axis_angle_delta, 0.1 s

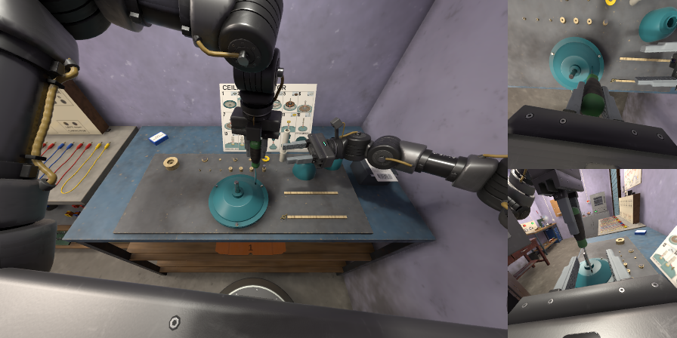R 510 -62 217, -18 98 -6, 98 19 0, 50. L 462 35 258, 0 0 -100, -9 -100 0, 29. Base. Head 6 50. Camera 128 8 587, 64 6 -77, 10 -100 0

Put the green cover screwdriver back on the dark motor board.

right position: 0.0 0.0 0.0; rotation: 0.49 -0.71 0.51 0.1
left position: 2.5 -1.1 0.1; rotation: 0.00 -0.03 1.00 14.5; gripper: 0.0
base: 0.0 0.0 0.0
